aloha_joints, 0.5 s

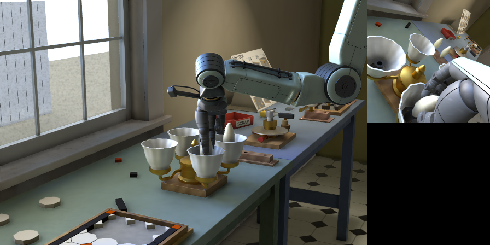R joints -6 9 95 -39 -113 96, 510 -81 955, 0 -1 -100, -23 -97 1, 24, tips 19 35 148, 31 78 150, 7 78 150, -13 51 67. Torso joints 819. Base. Camera 712 1389 1377, -9 -97 -23, -100 10 0
[-0.103, 0.158, 1.656, -0.672, -1.965, 1.683, 0.21, 0.019, 0.035, 0.148, 0.031, 0.078, 0.150, 0.007, 0.078, 0.150, -0.013, 0.051, 0.067, 0.819, 0.000, 0.000, 0.000]

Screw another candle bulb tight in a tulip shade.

[-0.103, 0.146, 1.673, -0.676, -1.946, 1.645, 0.24, 0.019, 0.033, 0.148, 0.031, 0.079, 0.150, 0.008, 0.079, 0.150, -0.013, 0.051, 0.067, 0.819, 0.000, 0.000, 0.000]
